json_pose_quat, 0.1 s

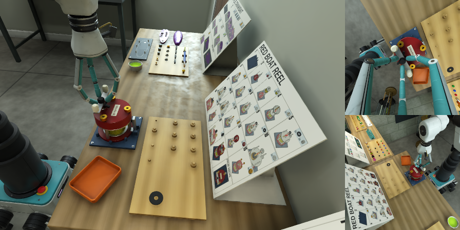R 437 -5 140, 0 0 -100, 54 -84 0, 25, tips 0 -19 199, 16 10 200, -17 9 199. Base. Camera 662 -470 530, -2 73 -68, 99 8 6
{"arm": {"position": [0.437, -0.005, 0.140], "rotation": [0.001, -0.959, -0.283, 0.000], "gripper": 0.025, "thumb": [0.000, -0.019, 0.199], "index": [0.016, 0.010, 0.200], "middle": [-0.017, 0.009, 0.199]}, "base": [0.000, 0.000, 0.000]}

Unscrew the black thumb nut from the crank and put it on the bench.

{"arm": {"position": [0.437, -0.005, 0.139], "rotation": [0.002, -0.965, -0.262, 0.001], "index": [0.016, 0.009, 0.199], "middle": [-0.017, 0.010, 0.199]}}
